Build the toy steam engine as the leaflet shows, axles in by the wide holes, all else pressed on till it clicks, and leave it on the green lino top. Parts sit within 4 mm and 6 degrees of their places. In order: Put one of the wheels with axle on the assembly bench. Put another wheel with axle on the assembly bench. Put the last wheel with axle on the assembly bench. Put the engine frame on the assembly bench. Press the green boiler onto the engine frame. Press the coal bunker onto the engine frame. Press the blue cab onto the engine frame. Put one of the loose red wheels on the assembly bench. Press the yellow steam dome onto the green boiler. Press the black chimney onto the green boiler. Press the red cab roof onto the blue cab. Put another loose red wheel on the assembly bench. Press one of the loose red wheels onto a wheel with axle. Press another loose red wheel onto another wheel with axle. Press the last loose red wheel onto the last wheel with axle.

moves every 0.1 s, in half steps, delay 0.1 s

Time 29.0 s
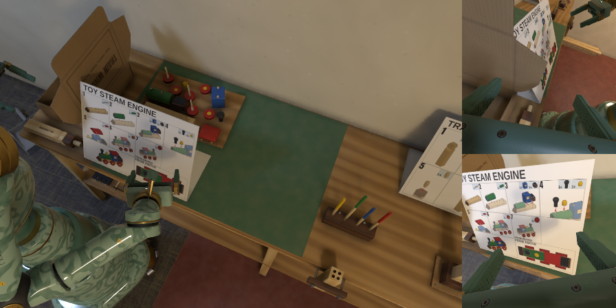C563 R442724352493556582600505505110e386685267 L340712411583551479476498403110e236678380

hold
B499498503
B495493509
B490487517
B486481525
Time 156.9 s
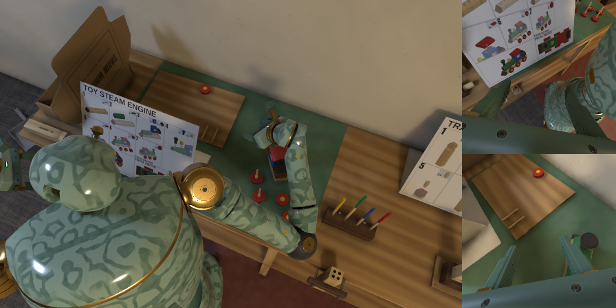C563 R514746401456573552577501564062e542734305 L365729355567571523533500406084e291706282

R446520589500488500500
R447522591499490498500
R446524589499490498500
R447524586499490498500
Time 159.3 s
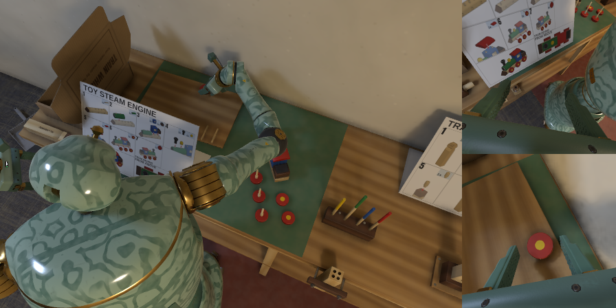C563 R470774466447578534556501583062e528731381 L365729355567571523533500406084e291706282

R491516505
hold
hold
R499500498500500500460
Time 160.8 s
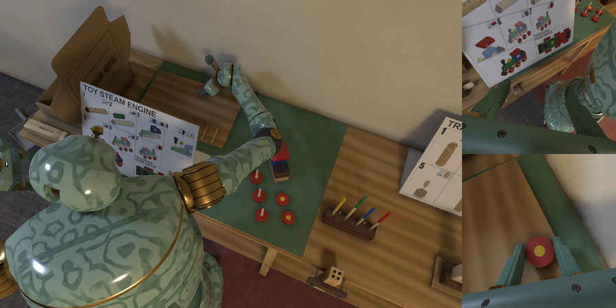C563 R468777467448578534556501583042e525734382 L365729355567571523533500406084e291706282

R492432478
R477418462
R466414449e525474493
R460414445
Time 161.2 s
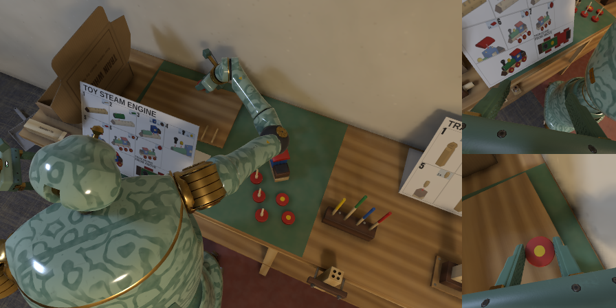C563 R466764463448578535556500583042e530728381 L365729355567571523533500406084e291706282

R455416442
R455416442
R452416441
R451418439501496502500
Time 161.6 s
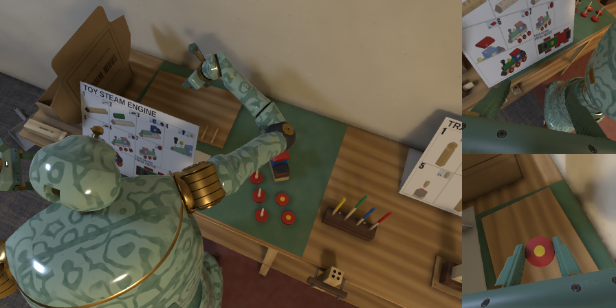C563 R457745451448578535556500583042e533722381 L365729355567571523533500406084e291706282

R450420440
R450420440498498501500
R447422439
R446422437
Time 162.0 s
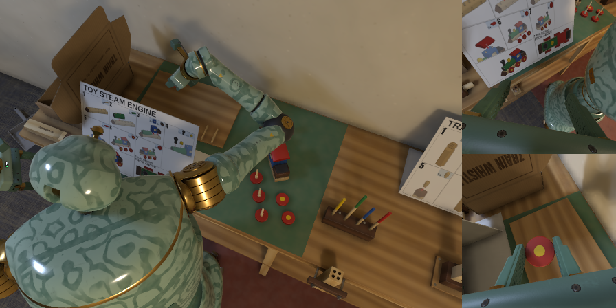C563 R446728438448578534555500583042e530717386 L365729355567571523533500406084e291706282

R446422437
R446424437
R447430439500498500500
R451438444
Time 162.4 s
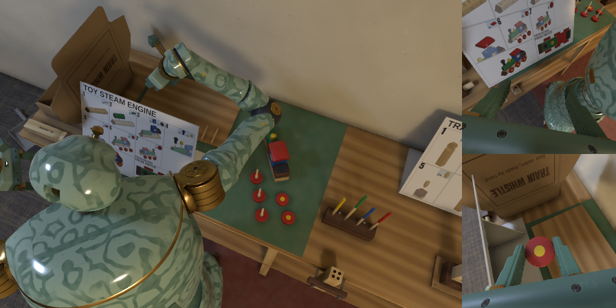C563 R435711424448578534555500583042e521711396 L365729355567571523533500406084e291706282

R463452458
R477468472
R488484485
hold
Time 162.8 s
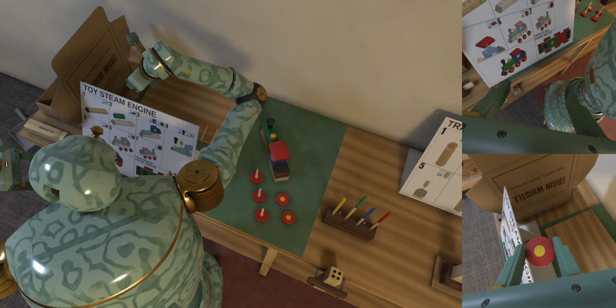C563 R426701415448578534555500584042e511703402 L365729355567571523533500406084e291706282

R500498500501498502500
hold
R502500499500500500500
hold
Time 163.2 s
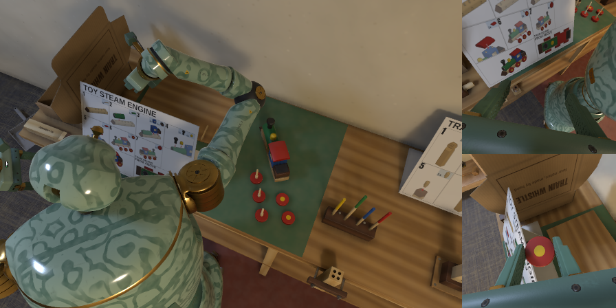C563 R426700415447578534554500584042e510703402 L365729355567571523533500406084e291706282

B497500493
B493500480
B488501467
B483501455
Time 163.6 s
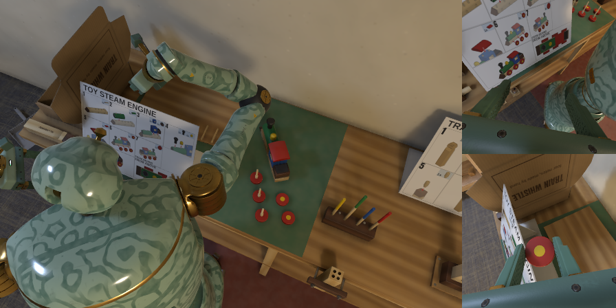C563 R430700414448578535557500582042e514703399 L367729356568570521531500405084e291706284

B480502445
B477502437
B474502430
B473503427
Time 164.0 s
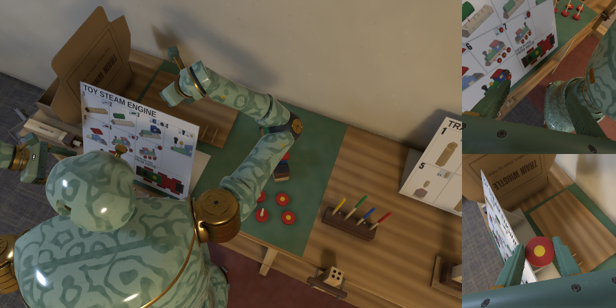C563 R457700402456578544571500570042e534703376 L385729357570570508512500401084e295706299

B473503427
B474502429
B476502433
B478502441
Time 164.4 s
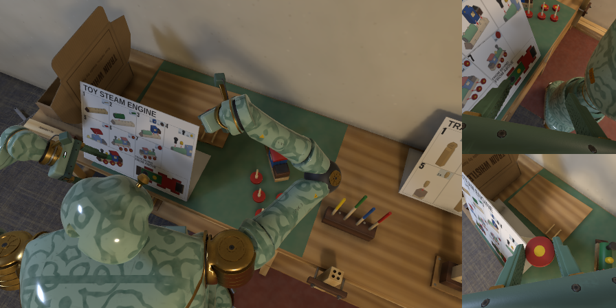C563 R486700383466578553585500553042e555703340 L405729355571571493490500401084e305706318

B482501451
B486501463
B491500476
B496500489
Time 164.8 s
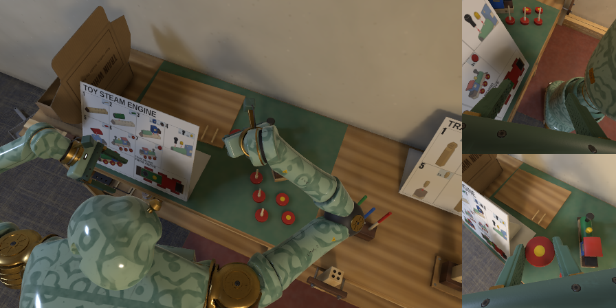C563 R501700367474578557591500541042e564703313 L418729351569571483476500403084e314706329

B499496495
B500487492
B500478486
B500469480
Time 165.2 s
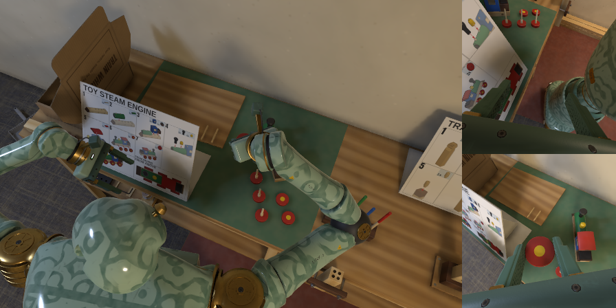C563 R507700365476578558592500538042e569703308 L423729350569570481474500403084e319706332

B500461475
B499455471
B499449467
B499445464
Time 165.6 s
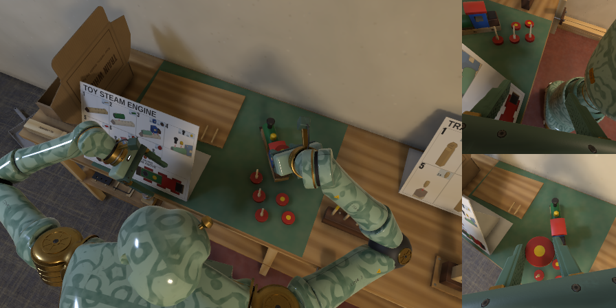C563 R534700355481578559595500531042e588703294 L449729347567570476466500406084e341706337

B499443463
B498442463
B498443463
B499447465
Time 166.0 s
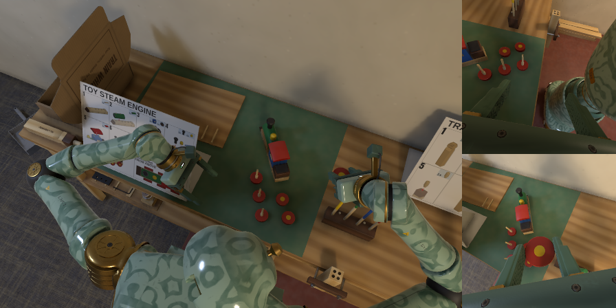C563 R570700338487578561598500520042e616703272 L485729340563570468455500410084e376706342

R498498499 B499452468
B499458472
B500465477
B500473483
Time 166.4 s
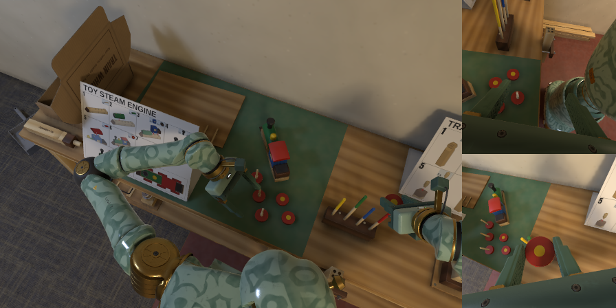C563 R597700321493578562599501511042e638703250 L512729331560571463447500415084e405706343

B500483489
L496500501 B500492495
hold
hold
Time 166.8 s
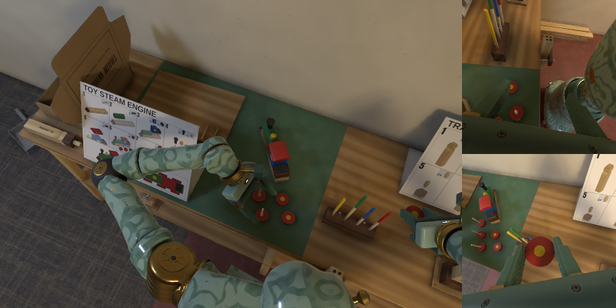C563 R605700315495578563600501508042e646703241 L521729327559571461445500417084e417706343

hold
hold
E506498
E525490
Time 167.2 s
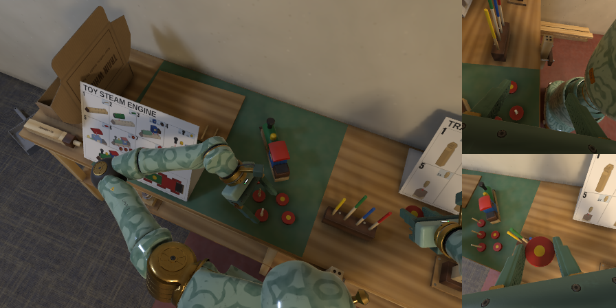C563 R605700315495578563600500508042e646703241 L520729328559571461445500416084e417706343

E555477
E589464
E618452
E637444
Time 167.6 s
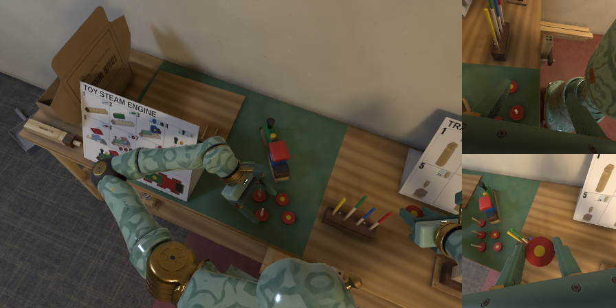C563 R604700315495578563600500508042e646703241 L520729328559571461445500416084e417706343

E645441
E640442
E624449
E598460
